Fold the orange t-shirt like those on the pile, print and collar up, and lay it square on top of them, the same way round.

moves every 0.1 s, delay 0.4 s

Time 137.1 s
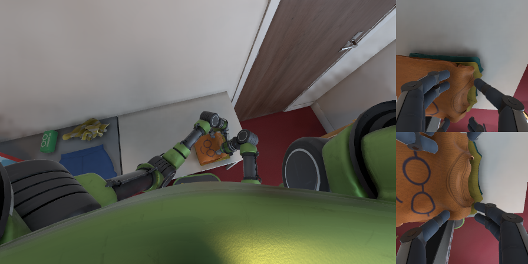C569 R541721305499600505597500526044t500469646i512530646m488530647e551647223 L532722334501600495597500525043t500530645i512470646m488471646e463647266

R485499494 L485499495
R483499494 L483499494
R482499495 L482499494
R483499495 L482499494
R485499495 L485499495
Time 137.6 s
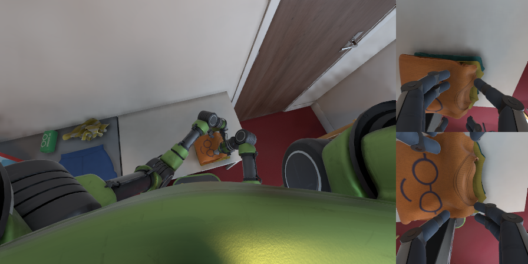C569 R537720304499600505597500526044t500469646i512530646m488530647e554647221 L529720333502600495597500526043t500530645i512470646m488471646e460649263

R488500496 L487500496
R491502496 L491502497
R493505497 L492505497
R495506497 L495506498
R496506498 L496506498
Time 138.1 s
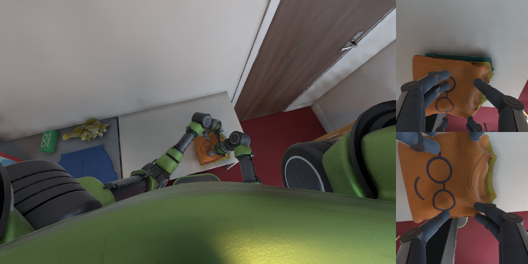C569 R530719303499600505597500526044t500469646i512530646m488530647e558646221 L522720332502600495597500526043t500530645i512470646m488471646e456650259

hold
hold
hold
hold
R498499499 L498499499
